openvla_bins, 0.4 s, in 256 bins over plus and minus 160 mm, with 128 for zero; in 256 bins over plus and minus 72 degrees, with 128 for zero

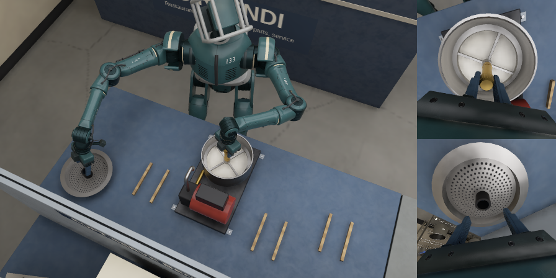R -554 122 1577, -22 66 72, 64 66 -40, 72. L 79 56 1531, 1 49 87, 63 68 -38, 27. Base. Camera 1509, -4 -48 -88

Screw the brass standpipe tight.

128 128 128 128 128 128 168 128 128 128 128 137 145 24 128 128 128
